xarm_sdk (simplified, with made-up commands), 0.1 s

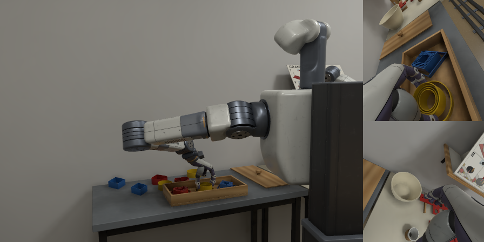R 556 -285 1141, 0 0 -100, 100 0 0, 96, tips 15 -12 123, 21 106 124, 4 106 125, -13 107 122, -28 104 102. L 452 277 849, 0 0 -100, -49 87 0, 60, tips 16 -8 125, 23 -83 125, 6 -83 125, -10 -42 56, -22 -41 51. Base. Camera -766 445 1281, 99 -5 -11, -6 -100 -3
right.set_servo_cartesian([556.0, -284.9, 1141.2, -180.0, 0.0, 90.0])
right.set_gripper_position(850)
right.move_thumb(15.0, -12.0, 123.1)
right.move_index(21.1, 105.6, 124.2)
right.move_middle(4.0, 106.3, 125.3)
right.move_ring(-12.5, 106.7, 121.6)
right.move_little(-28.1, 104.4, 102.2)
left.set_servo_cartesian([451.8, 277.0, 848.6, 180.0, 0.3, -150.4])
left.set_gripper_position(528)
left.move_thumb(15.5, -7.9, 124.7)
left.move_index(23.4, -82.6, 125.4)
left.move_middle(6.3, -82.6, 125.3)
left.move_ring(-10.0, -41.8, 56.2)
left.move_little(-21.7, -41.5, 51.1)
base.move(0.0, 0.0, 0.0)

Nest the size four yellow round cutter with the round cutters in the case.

right.set_servo_cartesian([556.0, -284.8, 1141.2, -180.0, 0.0, 90.0])
left.set_servo_cartesian([451.8, 277.0, 841.6, 180.0, 0.4, -150.4])
left.set_gripper_position(400)
left.move_thumb(15.2, -16.4, 124.5)
left.move_index(22.8, -78.2, 125.3)
left.move_middle(6.3, -78.4, 125.1)
left.move_ring(-10.4, -41.3, 56.7)
left.move_little(-21.0, -40.6, 51.9)
base.move(0.0, 0.1, 0.0)
